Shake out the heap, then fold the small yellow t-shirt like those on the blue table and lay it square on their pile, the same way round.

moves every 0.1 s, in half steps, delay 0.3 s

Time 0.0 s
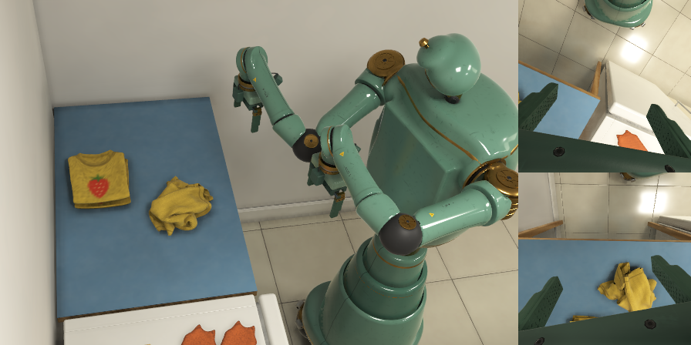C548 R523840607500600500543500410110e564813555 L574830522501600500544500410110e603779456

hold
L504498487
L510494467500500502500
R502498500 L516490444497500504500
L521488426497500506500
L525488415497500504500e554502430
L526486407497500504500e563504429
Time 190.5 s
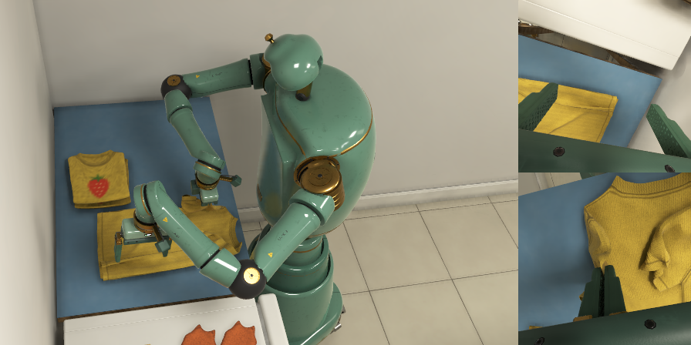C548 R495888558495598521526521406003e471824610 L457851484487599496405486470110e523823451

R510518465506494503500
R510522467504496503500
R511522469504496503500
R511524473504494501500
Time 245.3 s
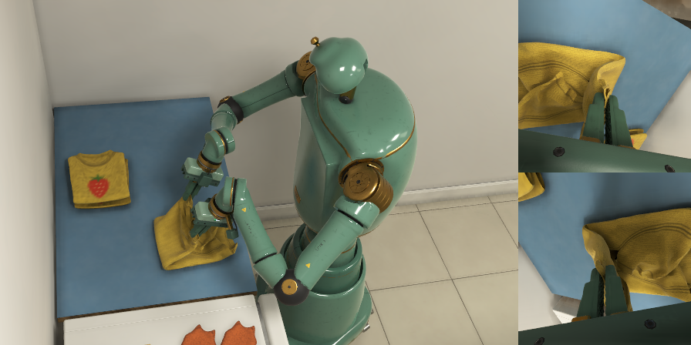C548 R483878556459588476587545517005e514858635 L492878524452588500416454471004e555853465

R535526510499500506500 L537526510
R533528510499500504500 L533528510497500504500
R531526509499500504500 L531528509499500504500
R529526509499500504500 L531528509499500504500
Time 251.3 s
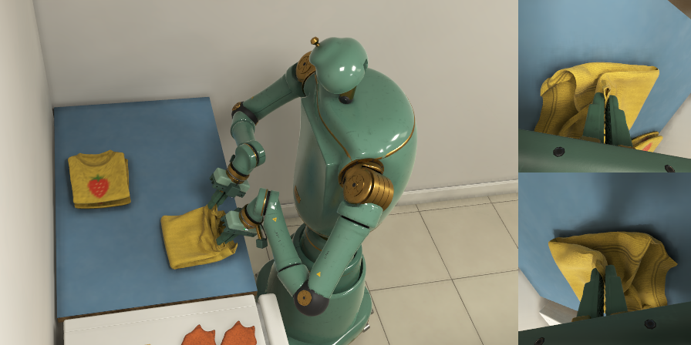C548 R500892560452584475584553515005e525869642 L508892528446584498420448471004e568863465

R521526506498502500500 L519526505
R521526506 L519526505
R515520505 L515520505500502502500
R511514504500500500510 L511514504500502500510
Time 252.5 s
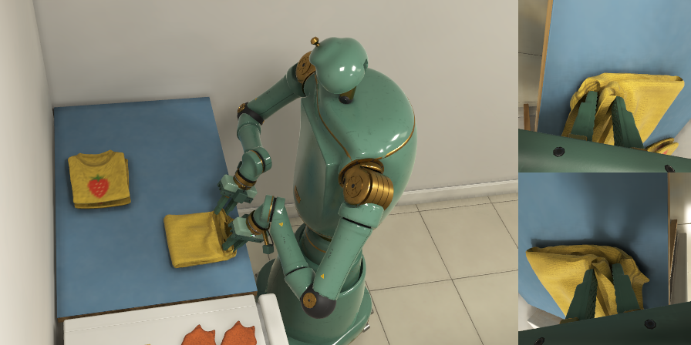C548 R507901562455586476586549514021e529871645 L515901530448586500418450472020e573865465

R506490501505498485500 L506490501505502485500
R508490501505498485509 L506488501503502484508
R508488501505498485500 L506488503503502484500
R506488501505498485509 L508488503505502485509
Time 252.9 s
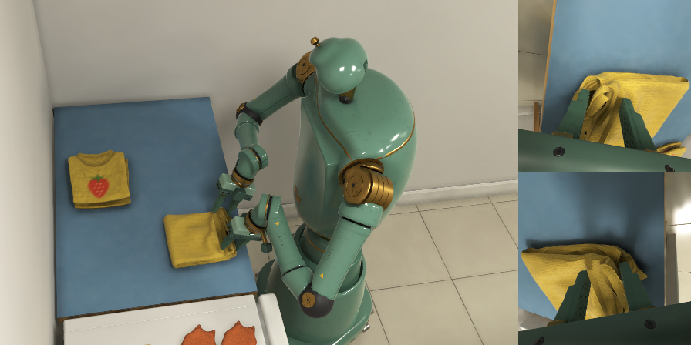C548 R507899562463590477590541517038e528871644 L516900530456590502413459473038e571864465

R506490501505498485500 L508490501505502485500
R508490501505498485509 L506490499505502485509
R508492501505498485500 L506492501503502484500
R506494501503498484500 L506496503503502484500
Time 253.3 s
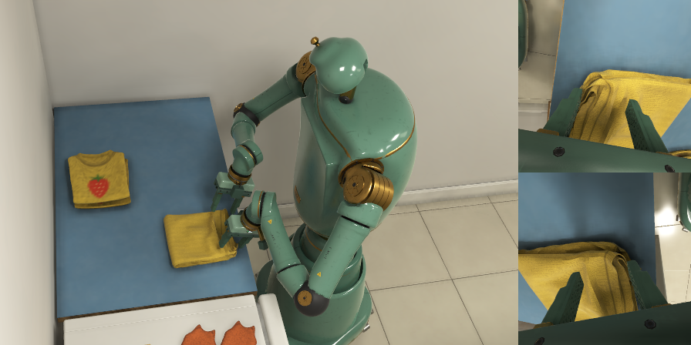C548 R509897563474594480593530519056e525869642 L517897531467594505409469473055e567862464

R502496500502498490500 L504498503
L502498500501500496500
R502500500
hold
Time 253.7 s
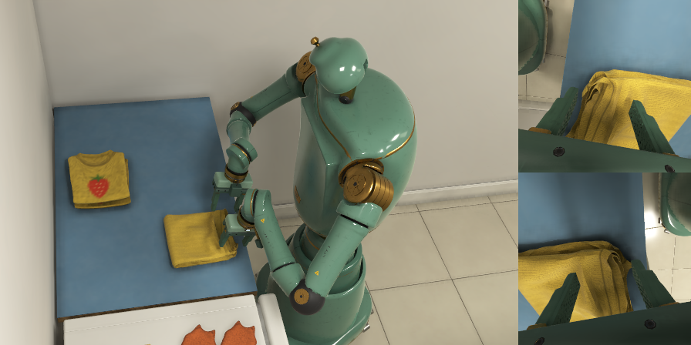C548 R510896563485597482596519521065e522867640 L518896531477597508406480474064e564859464

hold
hold
R502504500498500500500 L500504500496500499500
R502508500496500499500 L500508500490500498500
R500512502496500499500 L500512500487500496500
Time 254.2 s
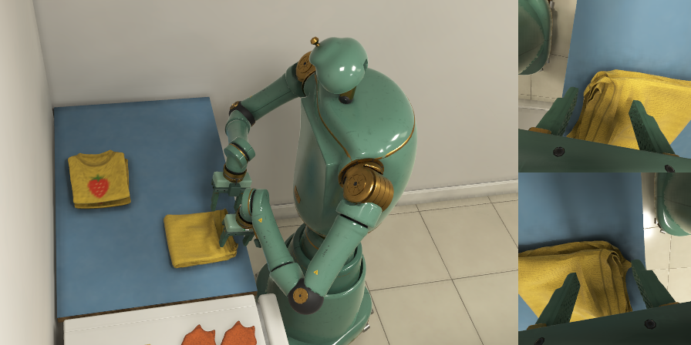C548 R510896563485597482596519521065e522867640 L518896531478597508405481474064e564859464

R500514502496500499500 L500514500487500496500
R502516500496500499500 L502516500486500498500
R502514500494500501500 L502514502486500498500
R500512500 L502512502487500496500
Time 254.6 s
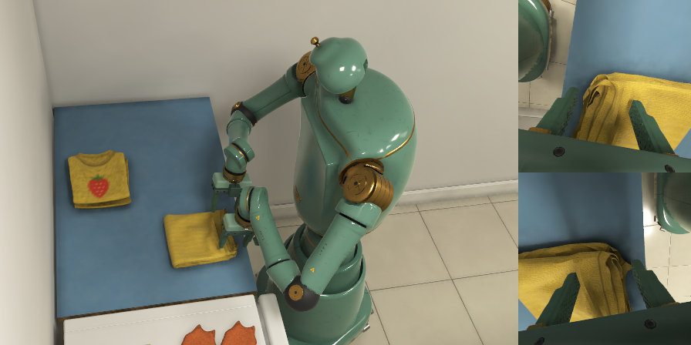C548 R510898563486597479596518521065e525869642 L518898531481598500405481476064e561859467

R500508500496500499500 L500508500489500496500
R500504500 L500504498492500499500
hold
L502500500
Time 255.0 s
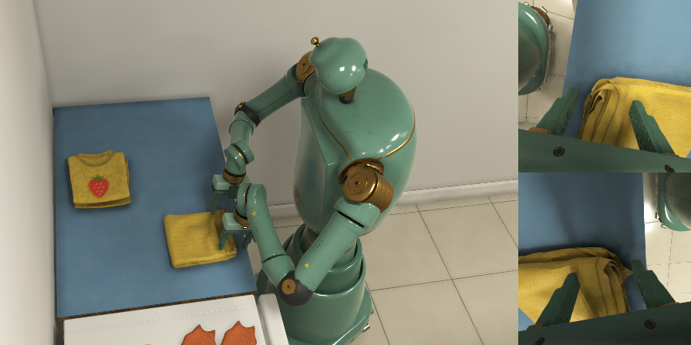C548 R510901563486596476596519521065e527870644 L518901531483598491404481477064e557859470

hold
hold
R502504500 L500504500
R502508500 L500508500
R500510500 L502510500
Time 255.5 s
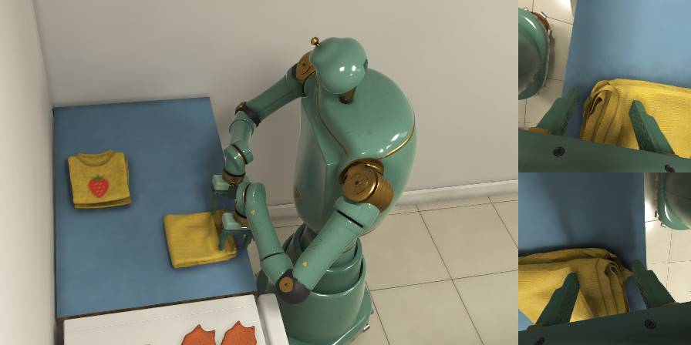C548 R510901563486596476596519520065e528870644 L518901531483598489404481478064e556859471

R500508500 L502510500
R500508500 L502510500
R502510500e512508500 L500508500
R502510500 L500508500
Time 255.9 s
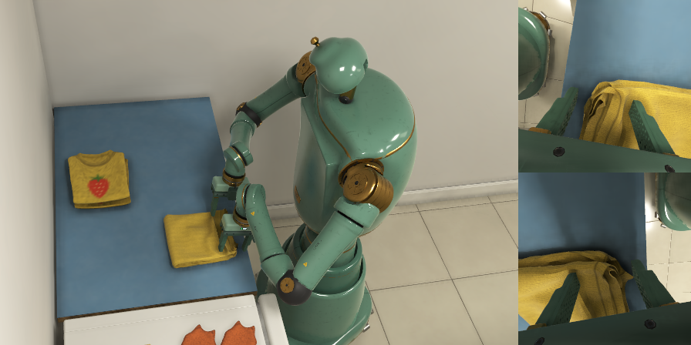C548 R510903563486596476596519520065e528871645 L518904531483598489404481478064e557860471

R500508500 L500510500
R500508500 L500510500
R500510500 L502510500
R500498500 L500500500
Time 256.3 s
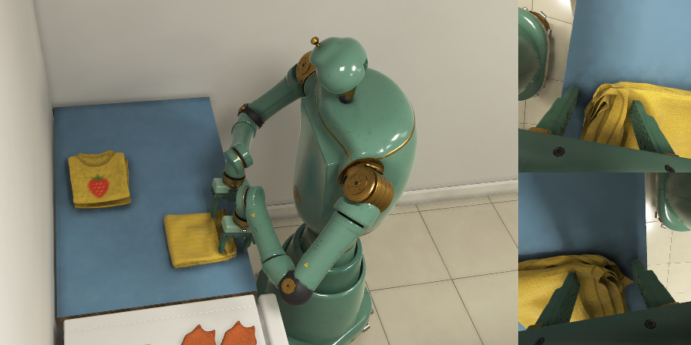C548 R510905563486596476596519521065e530872645 L518906531483598489404481478064e558861471

hold
hold
hold
hold
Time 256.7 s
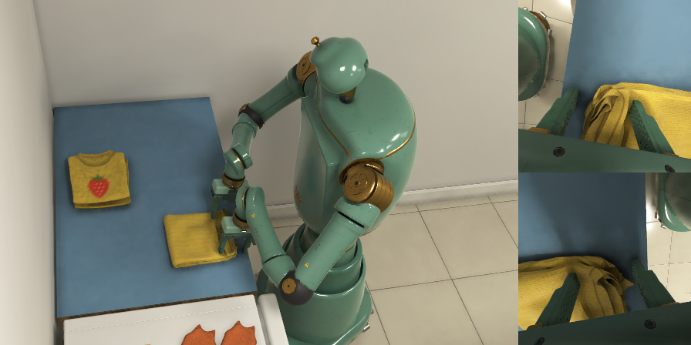C548 R510906563486596476596519521065e530872645 L518906531483598489404481478064e558861471

R500498500 L502500500
hold
R500500500
R502502498 L502502500
R502504498
R500504500
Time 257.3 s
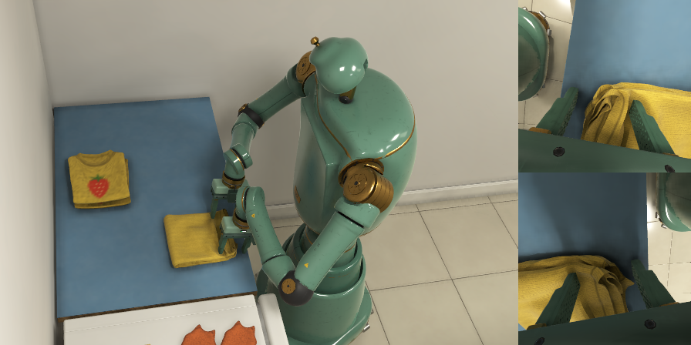C548 R510906563486596476596519520065e530872645 L518906531483598489404481478064e558861471

R498504500 L500504500
R498504500500502500500
R500502500
L500502500
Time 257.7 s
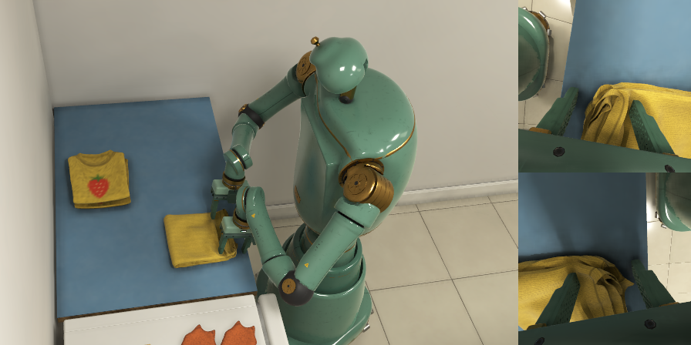C548 R510906563487596476596519521065e530872644 L518906531483598489404481478064e558861471

hold
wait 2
R498502500498500502493 L500502500500500500493
R496502499 L498504500498498500500
R494502499500500502493 L494504499498498500486
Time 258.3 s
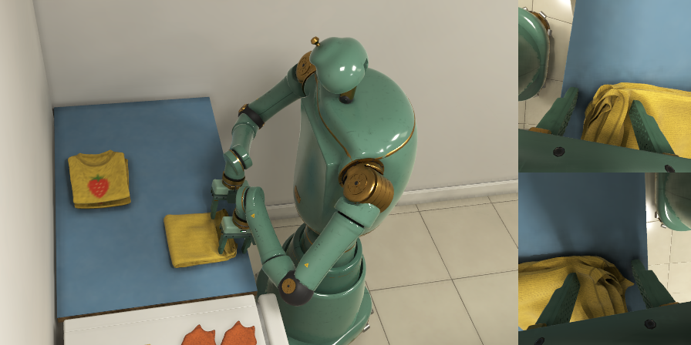C548 R510906563487596476596518520065e530872644 L518906531483598489404481478064e558861471

R492504499 L492502499
R490502496500500502490 L490502498500500502493
R489502496500500502490 L490502498
R492500499498500502491 L492500499500500502490
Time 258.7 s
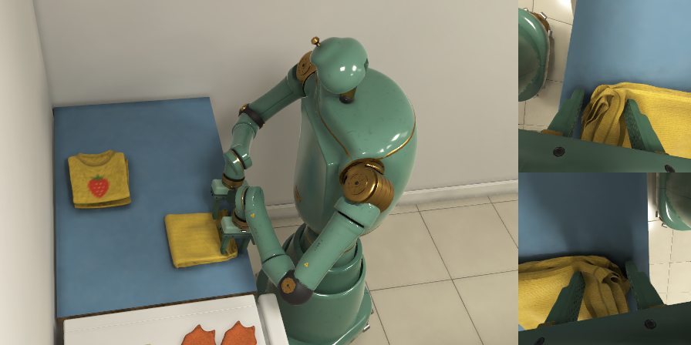C548 R510906563486596475596519520051e530872645 L518906531484598488404481477050e558861472

R492500499497500504500 L492500499499500506490
R494502499499502506494 L494500499499500506493
R494500499499502506500 L494502497499500506500
R494500499499502506492 L494502499499500506493
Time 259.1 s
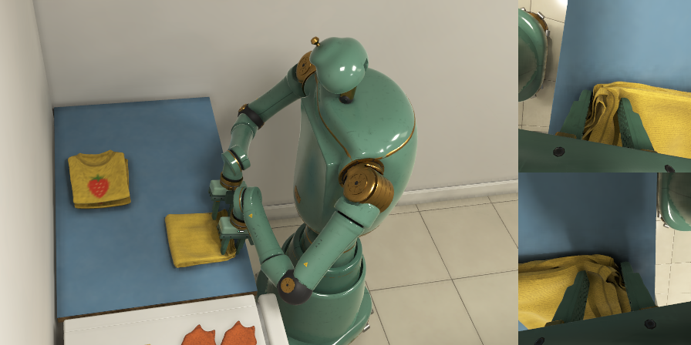C548 R508907562485596475596520520033e530872645 L516906530482598488405480477033e558861472

R492502499497502506500 L492502499499500506500
R494502499497502506493 L494502499499500506492
R494502499499500506500 L494500497
R494502499499500504493 L494502497499502504493
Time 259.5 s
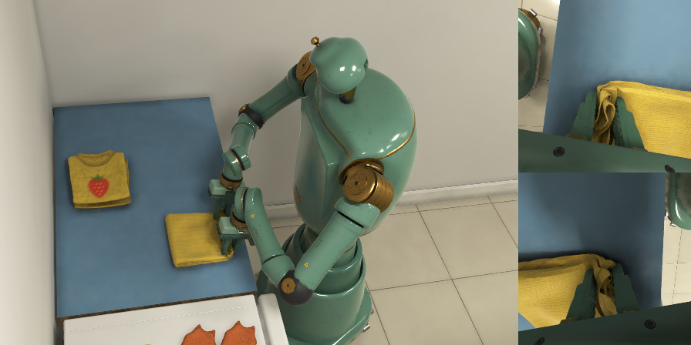C548 R506906562481595474595525519020e531872645 L515906530478597487406475477020e558862472

R494502499500500502493 L492502499500500502493
R496504499500500500495 L496504499498500500500
R496502499502500498495 L496502499
hold
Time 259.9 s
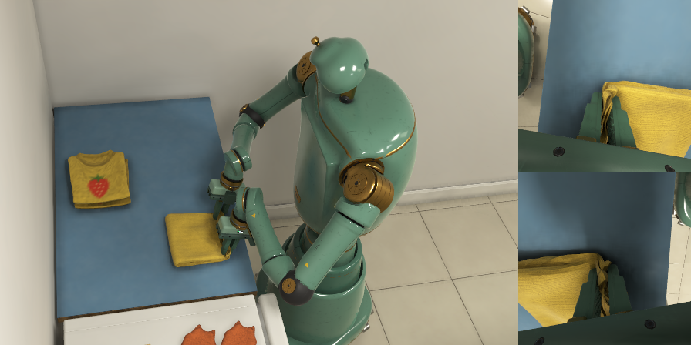C548 R505906562477593473594528518010e531872645 L513906530474596487407472478009e559862472

hold
R500504502 L500502500
hold
hold
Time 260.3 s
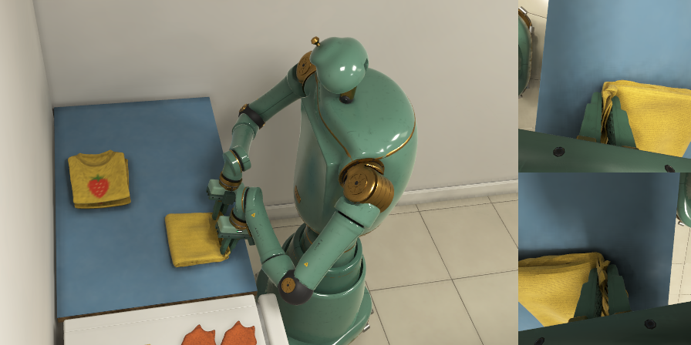C548 R505906562478594473594528518009e531872644 L513906530475596486407472478009e558862472

hold
hold
hold
hold
hold
hold
hold
hold
hold
hold
hold
hold
hold
hold
R498504500
hold
hold
R500504502
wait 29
R498496500500500498500 L498494498502500498500
R498488500501500494500 L498486498503500494500
R496478499501500492500 L496478499502500490500
R496472501504498490500 L496472499502500490500
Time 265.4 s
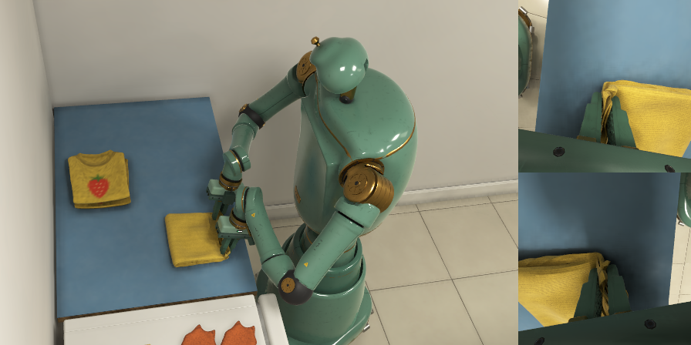C548 R505906562478594473594528518009e530872645 L513906530475596486406472478009e558861472

R496466499504498489500 L496468499504498490500
R496464499504498489500 L494466497504498489500
R492462499504498487500 L490464496502498486500
R488462498504498487500 L489462496503500484500
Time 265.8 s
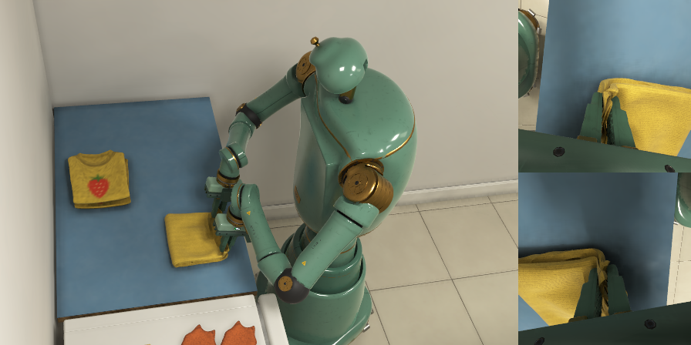C548 R504901562484595475596522519009e526869643 L512901529480597488405478478008e554857471

R485458495505496485500 L485460495505500485500
R483456493505496483500 L481458495505498483500
R481456493505496483500 L479456492505498483500
R481458495505496485500e467462480 L481456493505498483500
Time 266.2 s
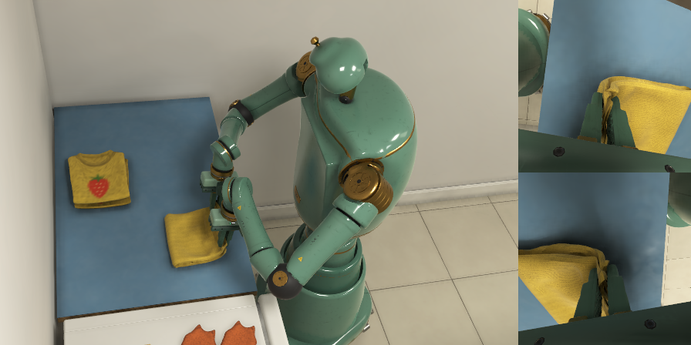C548 R502894561493597477597512521009e518863639 L510893529490599491403488477008e548850470

R483462495502498486500 L483462495504498487500
R487470496502498488500 L487470496502500488500
R492482499501498492500 L492482497501500492500
hold
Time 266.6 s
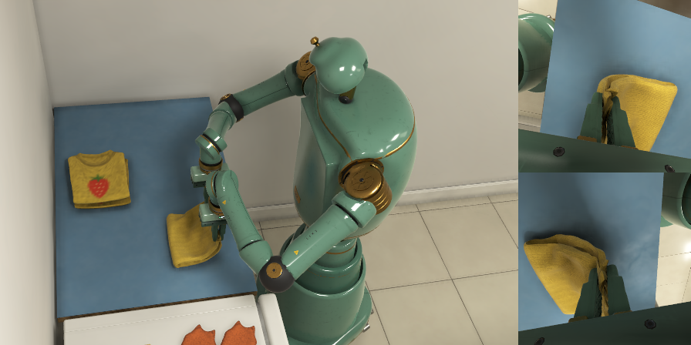C548 R498884560506598480597499524009e511855635 L506884527503600494403501475008e542841470

hold
L502500500
hold
R500496500 L498498500
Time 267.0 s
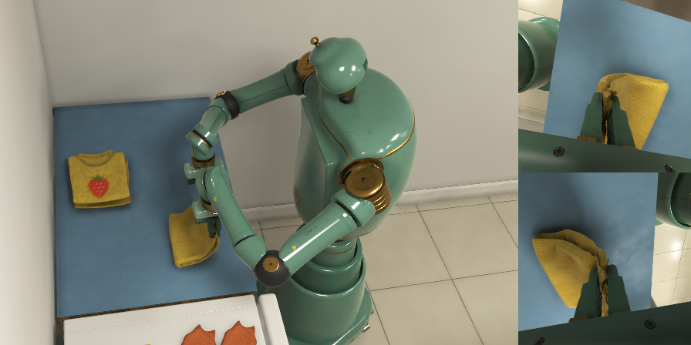C548 R496881559510598481597495525008e509852635 L504881527507600495403506475008e541839470

R490482496501500496500 L489482496501502496500
R479464490501502492500 L477464492499504492500e480472509
R470450487500502488500 L466450486500504488500
R468444486500502488500 L460444485500504488500
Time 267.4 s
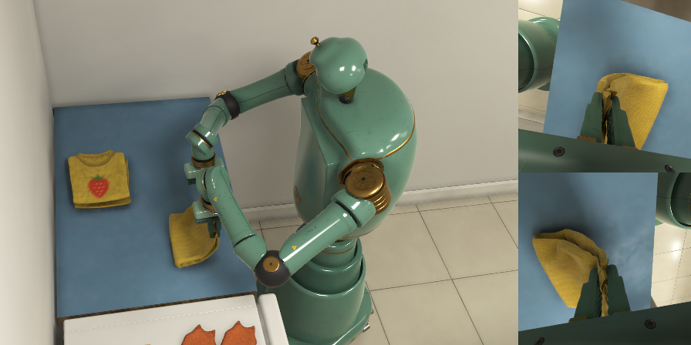C548 R496881559511598481597494525008e508851634 L504881527507600495403506475008e540838470

R470442487500504490500 L460442485498506488500e470428511
R474444487497508491500 L464446486498508489500e474424512
R482450487495510493500 L468450484497510493500e480432513
R488452486495514495500 L470454485494516497500e483440515
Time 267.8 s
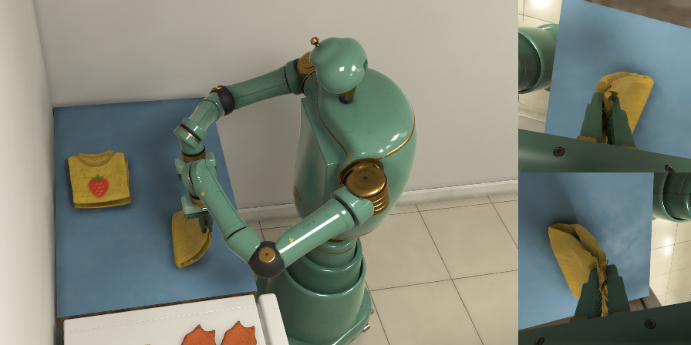C548 R490870556518596481596486523008e503841630 L496870524515599495403514479008e534826473

R494454487494520497500 L470454483494522497500e485444518
R498456488494526497500 L468454484494526497500e486446520
R502456486494530497500 L468456484492530499500e485450526
R505458485494532499500 L468458484492532501500e487456526
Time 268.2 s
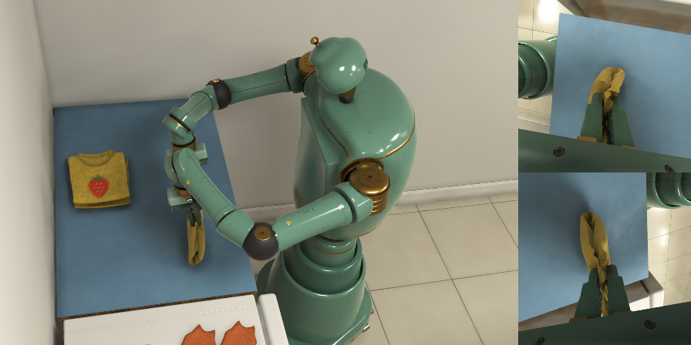C548 R486860553521595476597482515008e500834628 L489860521519598490402518488008e530813476

R507460483492532499500 L468460486492532501500e492460525
R507464483492532499500 L469464489492532501500e492466525
R507468483494530501500 L473468489494530501500e492470521
R507472485494528501500 L477472492494526501500e497474516
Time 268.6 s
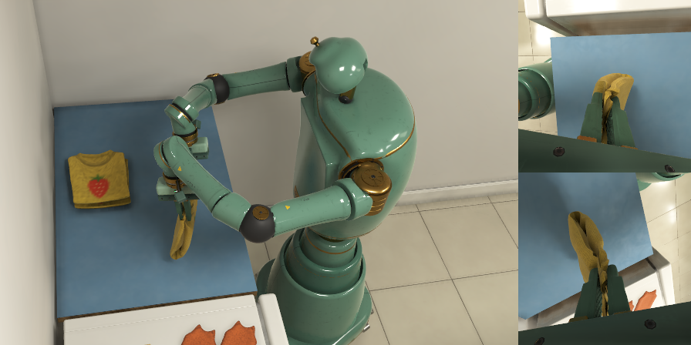C548 R486851550516593468598482494008e499830629 L482851517517597481402519508008e528803482

R506478487496522499500 L483478493496522501500e498480512
R503484492498516500500 L489484496496516501500e498486510
R503492496 L492490499498508502500e499492506
L498496500
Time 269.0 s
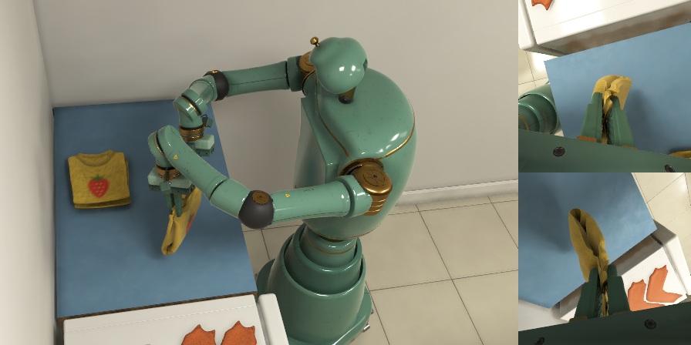C548 R487845546508592461595481475008e498828630 L477845516513596474406520527008e527798485

hold
L502498498500500500500
R502498500
hold
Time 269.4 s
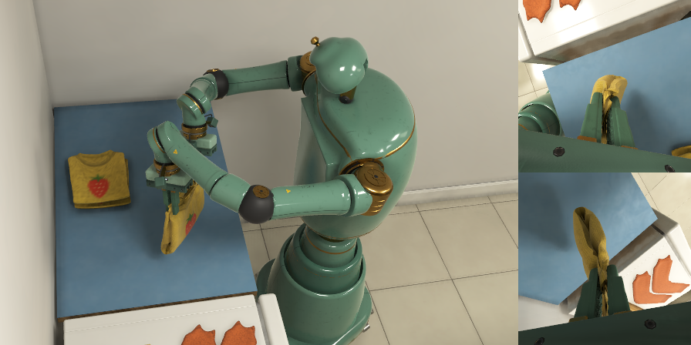C548 R488844546506592460594481470008e498827629 L475843515511595472407520532008e526797486

L500500500
hold
hold
hold
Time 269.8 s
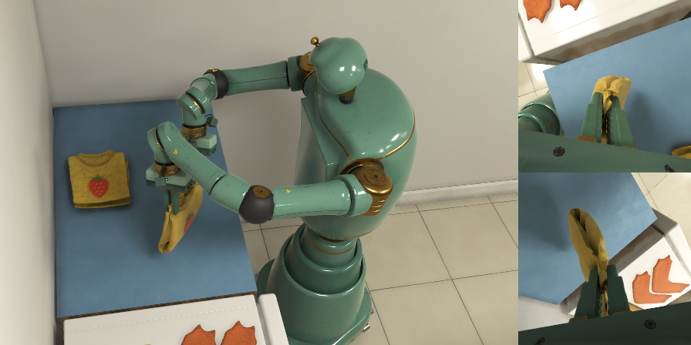C548 R488843546506592460594481471008e498827629 L475843515511595472407520532008e527797486

hold
hold
hold
hold
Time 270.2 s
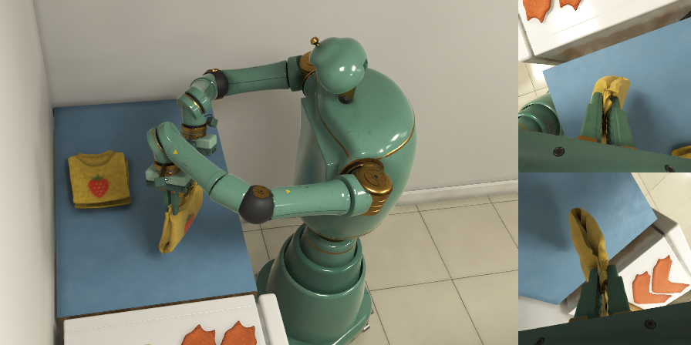C548 R488843546506592460594481471008e498827629 L475844515511595472407520532008e527797486

hold
hold
B501499499
B504496498
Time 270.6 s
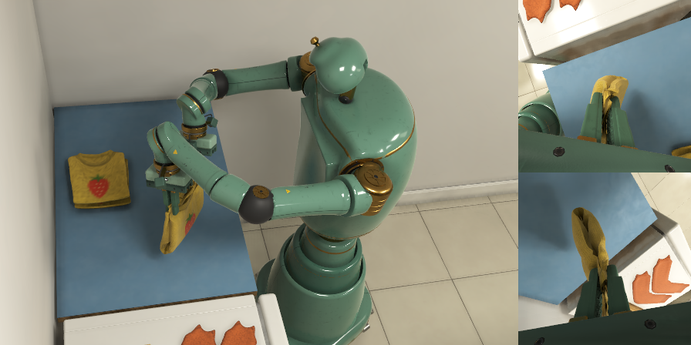C548 R488843546507592460594481471008e498827629 L475844515511595472407520532008e527797486

B507493497
R498500502498502500500 B510491496
B512489495
B515486494
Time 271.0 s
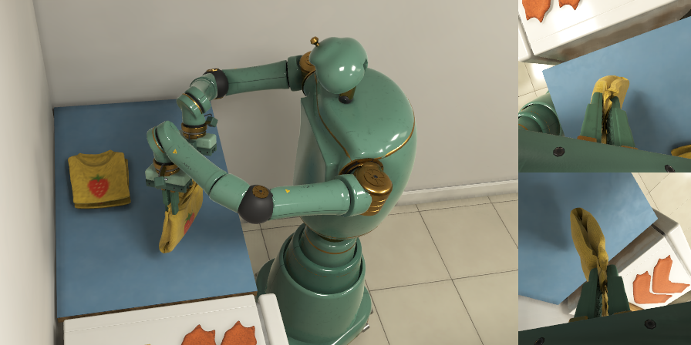C548 R487843547506592460594481470008e496827631 L474843516511595472407520532008e524797488

R502498502 B517483493
B519482492
B521480491
B522479491
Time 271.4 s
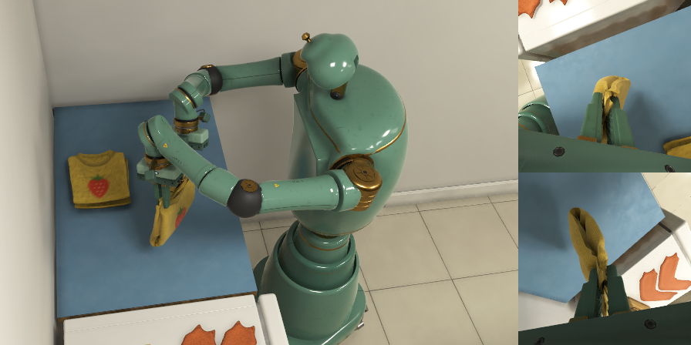C548 R480843552505591460593481468008e491827638 L467843522510595472408520534008e516797493

B523478491
B523478490
B523478490
B522478490
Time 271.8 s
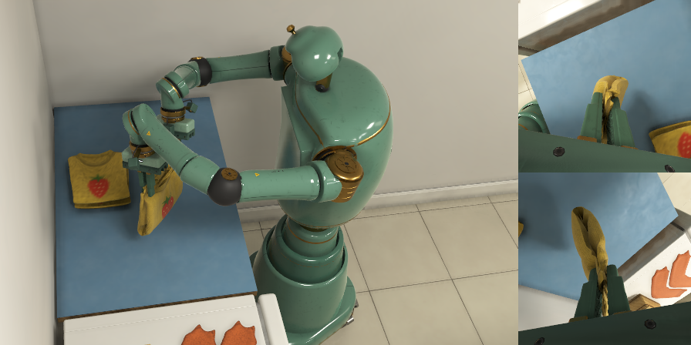C548 R468844562504591459592480466008e481827647 L455844532510595471409520536008e503797502

L502498500 B522479491
B521481492
B519482492
B517483493
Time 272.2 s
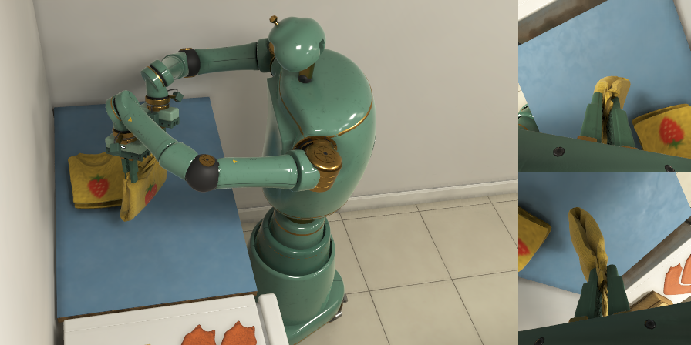C548 R457844574503591459591480463008e472827658 L442844544509595471410520539008e490797512

B515486494
B512489495
B509491496
B507493497
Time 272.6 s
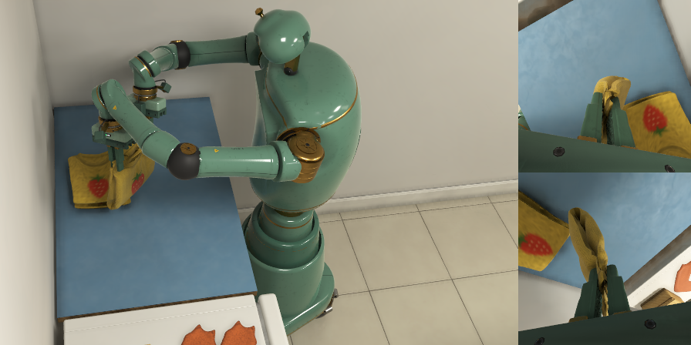C548 R448843583502591459590480461008e466827666 L432843553508595471411520541008e480797520

hold
hold
hold
hold
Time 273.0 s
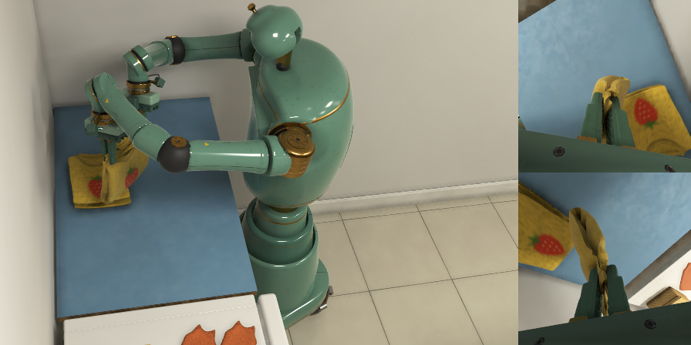C548 R443843587502591459590480460008e463827669 L428843558508595471411520542008e476797523

hold
hold
hold
hold
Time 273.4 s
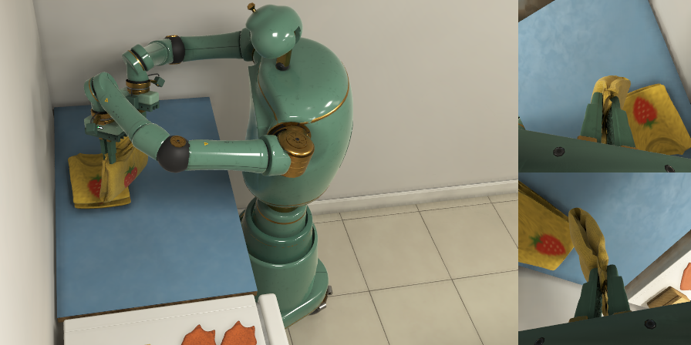C548 R444843587502591459590480460008e463827669 L428843558508595471411520542008e476797523

hold
hold
hold
hold
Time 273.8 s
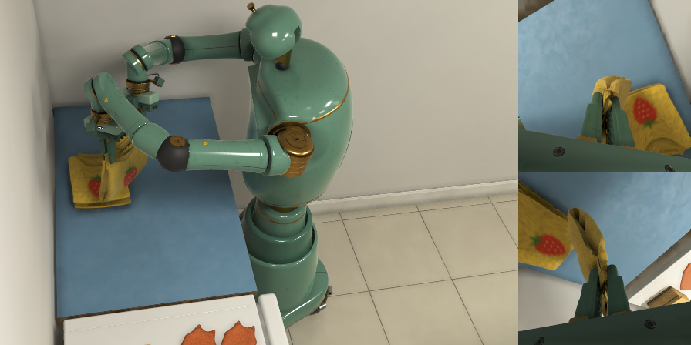C548 R444843587502591459590480460008e463827669 L428843558508595471411520542008e476797523

R502498498 L502498498
R503498496 L503498496 B500500498
R503500492500498500500 L504500490500498500500 B500500496
R504500489 L506500487500496500500 B500500493
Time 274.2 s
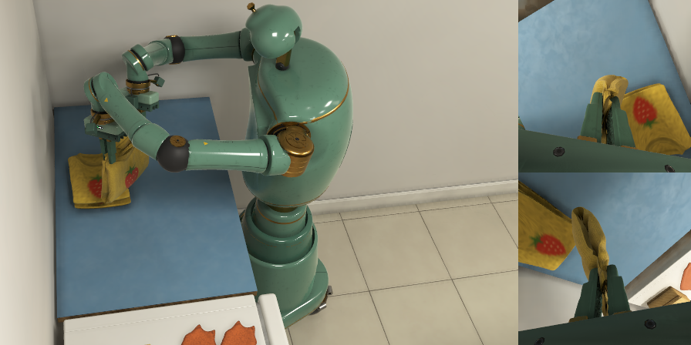C548 R444843587502591459590480460008e463827669 L428843558508595471411520542008e476797523

R505498485500496500500 L509498483500496500500 B500500491
R505498483500496500500 L510498479500496500500 B501500489
R505498481500496500500 L510498475500496500500 B501500487
R504498476500494500500 L511498473500494500500 B500500485
